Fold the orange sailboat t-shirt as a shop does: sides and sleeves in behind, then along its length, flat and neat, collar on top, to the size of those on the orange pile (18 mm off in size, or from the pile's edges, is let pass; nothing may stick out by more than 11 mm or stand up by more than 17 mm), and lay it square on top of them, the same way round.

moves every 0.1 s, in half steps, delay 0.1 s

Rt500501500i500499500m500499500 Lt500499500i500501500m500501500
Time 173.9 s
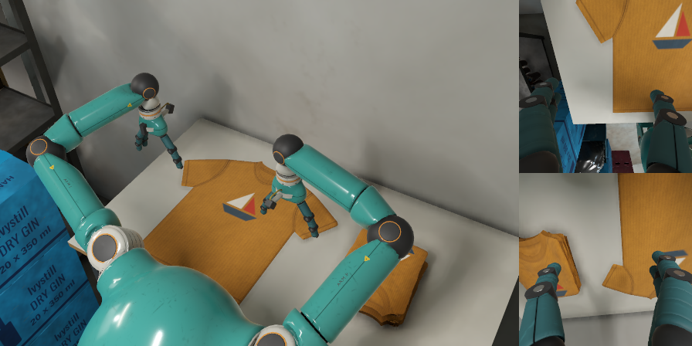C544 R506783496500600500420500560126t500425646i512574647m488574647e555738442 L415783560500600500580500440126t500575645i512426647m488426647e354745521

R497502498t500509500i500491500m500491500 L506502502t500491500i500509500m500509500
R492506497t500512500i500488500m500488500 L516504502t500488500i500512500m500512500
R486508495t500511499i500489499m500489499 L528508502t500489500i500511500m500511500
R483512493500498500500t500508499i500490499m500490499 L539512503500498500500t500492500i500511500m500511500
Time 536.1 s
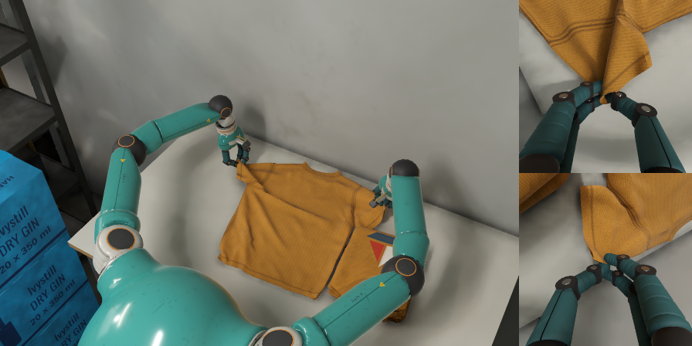C544 R577817538498590543439465571000t500498644i512506647m488498645e565770440 L467823592515599504431513429000t500505646i512493646m488494648e398766544

R514510498500502497500 L499502502
hold
L500500500
R500500500
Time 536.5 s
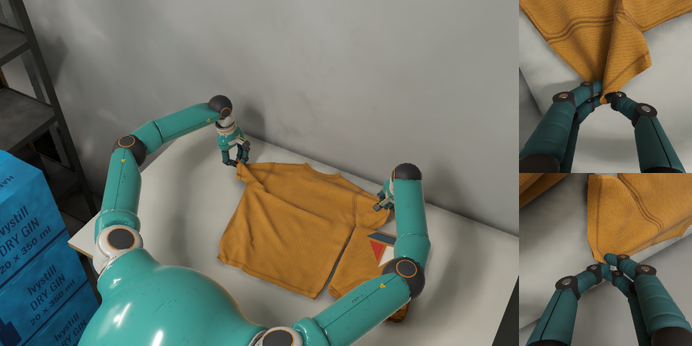C544 R580819538500590543439466572000t500498644i512506647m488498645e565771440 L467824592515599504431514429000t500505646i512493646m488494648e398766544

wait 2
L499500502500498500500
L495500504t500479486i500515492m500518490
L491498506500494500500t500501496i500496498m500497497
L487498508501492498500t500522500i500479500m500479499
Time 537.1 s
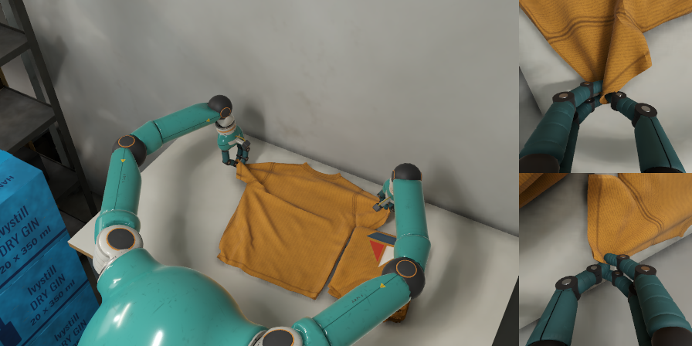C544 R580819538500590543439466572000t500498644i512506647m488498645e565771440 L467824592515599504431513429000t500505646i512493646m488494647e398766544

L485496507501492498500t500527501i500476501m500477500e488490499
L485496507500492500500t500524501i500479501m500477500
L491494506500488500500t500510500i500490500m500489500
L491494506499486502500i500497500
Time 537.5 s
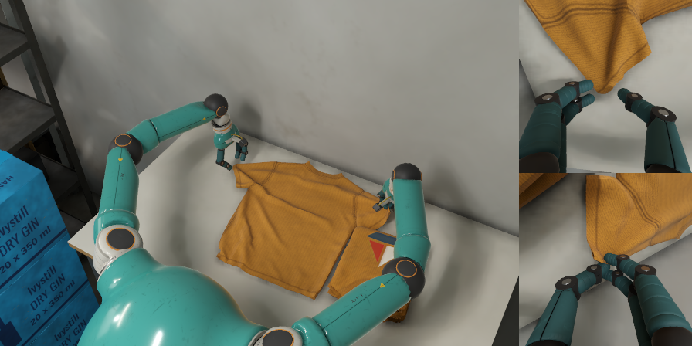C544 R580819538500590543439466572000t500498644i512506647m488498645e565771440 L464823594516599505437514424043t500531645i512470647m488471646e396765544

L491490506500484503500
L491490506500482503500
L492488504499482504500
L492486504498484503500
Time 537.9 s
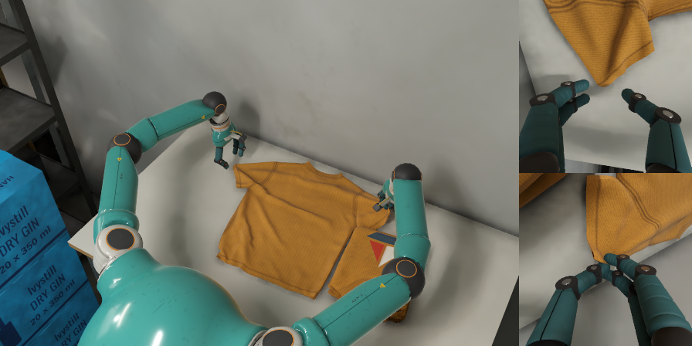C544 R580819538500590543439466572000t500498644i512506647m488498645e565771440 L462821595513599507447513416046t500532645i512469647m488469646e396763544

L495486504499484502500
L495486504500484503500
L496488502500488503500
L497492500499492502500
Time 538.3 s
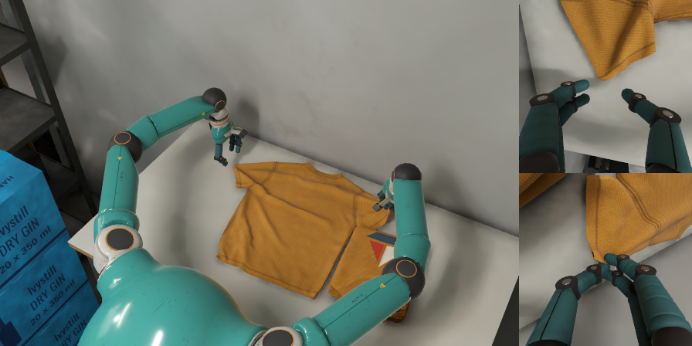C544 R580819538500590543439466572000t500498644i512506647m488498645e565771440 L460818596510599508456511411046t500532645i512469647m488469646e397762543

hold
L500498500
hold
hold
L501500498500496500500
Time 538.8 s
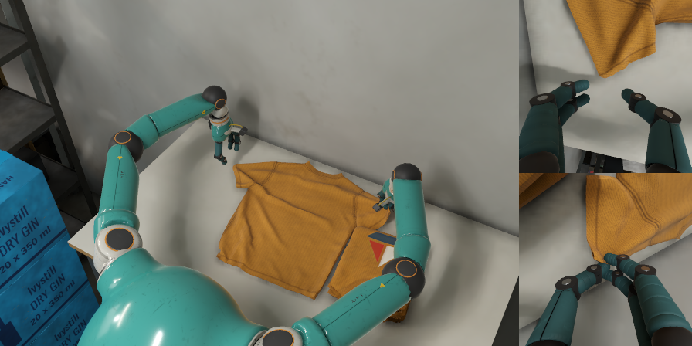C544 R580819538500590543439466572000t500498644i512506647m488498645e565771440 L460817596509599507458511410046t500532645i512469647m488469646e397762543

L503498500500490500500
L503494500498484499500
L503492500498478499500
L504492498498474499500
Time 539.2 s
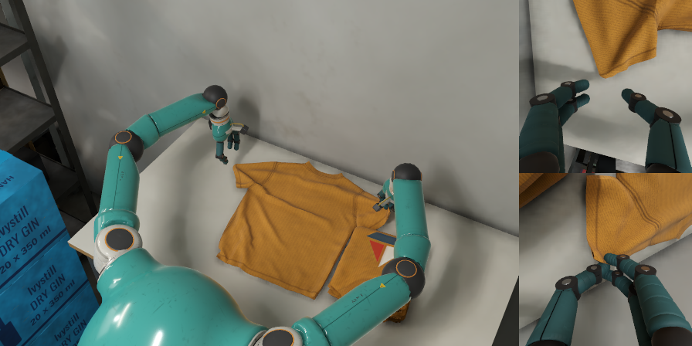C544 R580819538500590543439466572000t500498644i512506647m488498645e565771440 L460816596509599507467510406046t500532645i512469647m488469646e397762543

L506492499500472497500
L506492499500470497500
L504492498498470499500
L504492498497470498500
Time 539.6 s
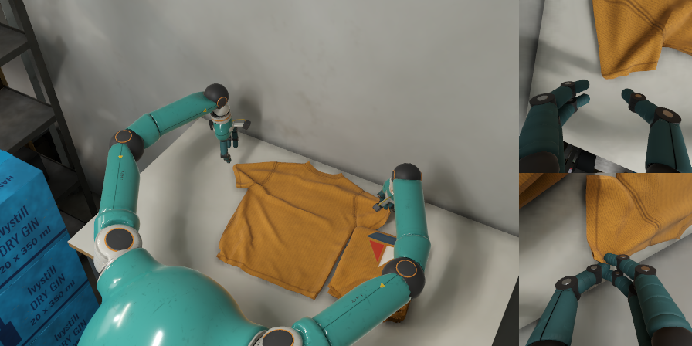C544 R580819538500590543439466572000t500498644i512506647m488498645e565771440 L462814595508599509491509401046t500532645i512469647m488469646e398761543

L506494499497470498500
L506494499498470499500
L503494500498470499500
L503494500500470497500
